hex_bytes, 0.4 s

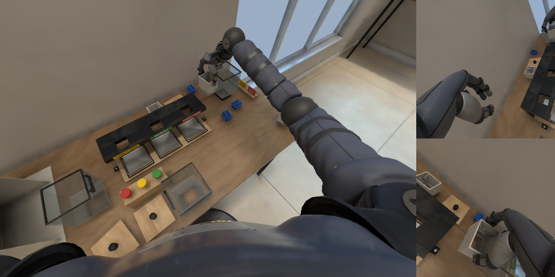R 2 455 599, 0 100 0, -68 0 73, 62, tips 15 9 125, 24 85 126, 7 85 125, -10 42 56, -22 42 51. L -461 229 210, 0 97 25, -1 25 -97, 16, tips 15 -31 124, 24 -62 125, 7 -62 125, -9 -40 66, -21 -39 60. Base. Camera 1406, 0 85 52, 100 0 0

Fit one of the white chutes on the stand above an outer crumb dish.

AAD7A76787FB7FF894827800800800800800800800800800800800800800800800800800800800800800D4F800800800800800800800800800800800800800800800800800800
